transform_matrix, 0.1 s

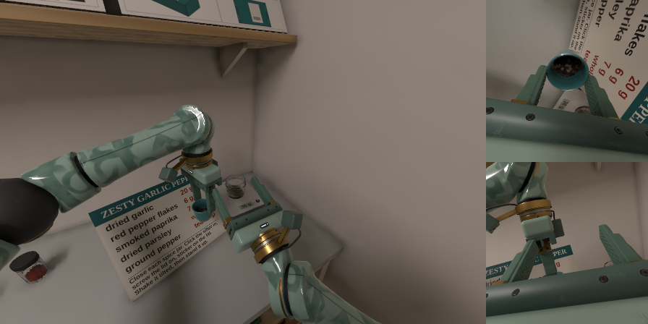R 494 -34 264, 87 36 34, 39 -92 -2, 88. L 548 51 187, 1 0 -100, 78 62 1, 55. Base. Camera 170 -11 508, 87 -10 -48, -12 -99 0
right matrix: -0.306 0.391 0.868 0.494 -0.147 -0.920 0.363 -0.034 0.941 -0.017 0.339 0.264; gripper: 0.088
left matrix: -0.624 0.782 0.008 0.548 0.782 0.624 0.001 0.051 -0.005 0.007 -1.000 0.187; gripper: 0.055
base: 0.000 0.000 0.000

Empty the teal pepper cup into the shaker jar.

right matrix: -0.176 0.356 0.918 0.494 -0.086 -0.934 0.346 -0.015 0.981 -0.018 0.195 0.241
left matrix: -0.624 0.782 0.008 0.548 0.782 0.624 0.000 0.051 -0.005 0.007 -1.000 0.187; gripper: 0.047
